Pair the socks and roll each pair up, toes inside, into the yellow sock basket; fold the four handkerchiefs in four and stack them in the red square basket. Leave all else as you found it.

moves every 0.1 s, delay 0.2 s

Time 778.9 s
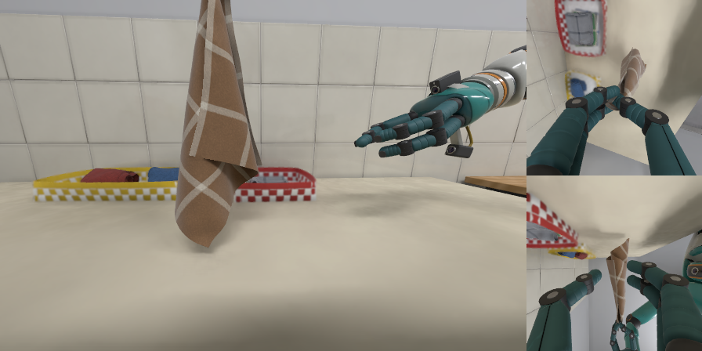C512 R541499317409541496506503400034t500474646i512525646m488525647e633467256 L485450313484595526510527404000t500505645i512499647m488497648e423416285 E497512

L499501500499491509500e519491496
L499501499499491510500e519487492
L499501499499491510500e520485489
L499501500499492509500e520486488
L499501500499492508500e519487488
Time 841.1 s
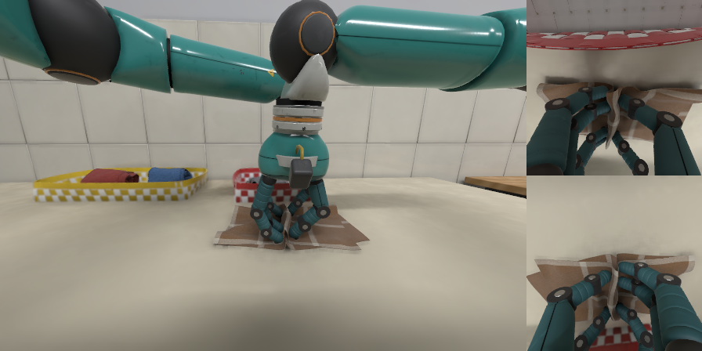C512 R507533310497599514400496502006t500488642i512513643m488510644e584474305 L508534332495599486600505499008t500512642i512485644m488489644e446472304 E497512

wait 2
Rt500496501i500503502m500503501 Lt500504501i500497501m500496501
R500502500t500491502i500508502m500509502 L499502500t500509503i500493503m500490502
Rt500486503i500513503m500515502 Lt500515503i500487503m500484502
R499502500t500490502i500511502m500510501 L499502500499500499500t500511503i500490503m500489502
R499503500500500499500t500485502i500516502m500511501 L499503500t500517502i500484502m500488501
Ri500513502m500505501 Lt500512501i500489501m500495500
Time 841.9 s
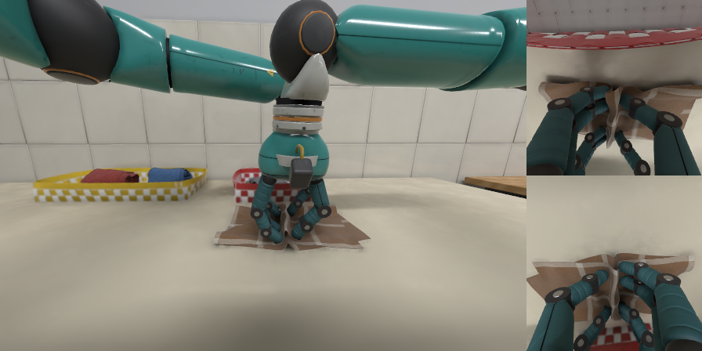C512 R507532310496599514400496502018t500482644i512516645m488518646e584474305 L508534332495599486600505499016t500517644i512484645m488483646e446472304 E497512

R500503500t500484501i500517501m500508500 L499504500500500500500t500517501i500484501m500492500
Rt500487501i500515501m500505500 L499504500m500495500
Rt500486501i500516501m500507500 L498504500t500514500i500486500m500493500
R499503501t500487500i500515500m500506500 Lt500513500i500487500m500493500
R500503501500500499500t500486500i500513500m500506500 Lt500512500i500488500m500494500
